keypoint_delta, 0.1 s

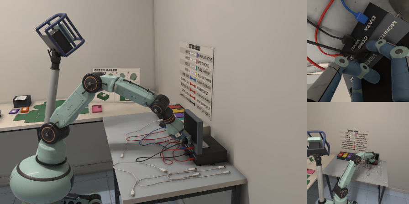R 144 626 1297, 48 86 14, 83 -51 25, 42, tips 0 28 102, 25 12 145, -28 13 147. Base. Camera 710, -1 30 95, 100 2 0

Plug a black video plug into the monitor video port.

R491496500484505495496507495t500500500i499501500m499501498 B500500500
